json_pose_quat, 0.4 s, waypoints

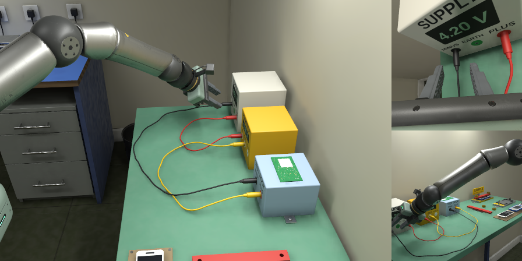R 647 587 72, 66 36 -66, -1 -87 -50, 40. Base. Camera 517 -471 624, 5 84 -53, 100 -7 -1
{"arm": {"position": [0.647, 0.587, 0.072], "rotation": [0.238, -0.905, 0.097, -0.339], "gripper": 0.040}, "base": [0.000, 0.000, 0.000]}

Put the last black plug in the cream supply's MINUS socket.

{"arm": {"position": [0.614, 0.556, 0.120], "rotation": [0.154, -0.936, 0.026, -0.314]}, "base": [0.000, 0.000, -0.001]}
